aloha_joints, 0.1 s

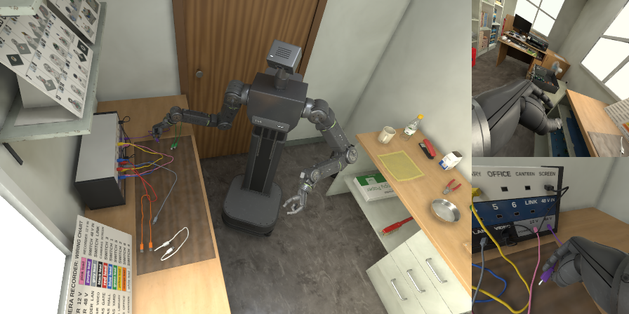R joints -18 9 69 111 22 -67 56, 217 -632 96, 60 -2 -80, -20 -97 -13, 0, tips -2 37 100, 17 39 103, 5 38 53, -8 36 47, -18 35 42. L joints -1 47 -22 128 3 -43 125, 501 181 202, 56 -74 -37, -76 -64 11, 13, tips 13 -21 104, 13 -57 105, 5 -36 63, -8 -34 55, -18 -33 50. Torso joints 809. Base. Camera 1190 46 1282, -64 -12 -76, -28 96 8
[-0.019, 0.826, -0.375, 2.236, 0.047, -0.752, 2.187, 0.16, 0.013, -0.021, 0.104, 0.013, -0.057, 0.105, 0.005, -0.036, 0.063, -0.008, -0.034, 0.055, -0.018, -0.033, 0.050, -0.306, 0.151, 1.209, 1.943, 0.381, -1.174, 0.973, 0.00, -0.002, 0.037, 0.100, 0.017, 0.039, 0.103, 0.005, 0.038, 0.053, -0.008, 0.036, 0.047, -0.018, 0.035, 0.042, 0.809, 0.000, 0.000, 0.000]

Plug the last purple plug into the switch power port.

[-0.018, 0.826, -0.376, 2.236, 0.048, -0.753, 2.187, 0.17, 0.013, -0.021, 0.104, 0.013, -0.057, 0.105, 0.005, -0.037, 0.062, -0.008, -0.034, 0.055, -0.018, -0.033, 0.049, -0.316, 0.277, 1.182, 1.793, 0.318, -1.281, 1.144, 0.00, 0.014, 0.050, 0.097, 0.017, 0.029, 0.097, 0.005, 0.038, 0.053, -0.009, 0.035, 0.047, -0.018, 0.034, 0.043, 0.809, 0.000, 0.000, 0.000]
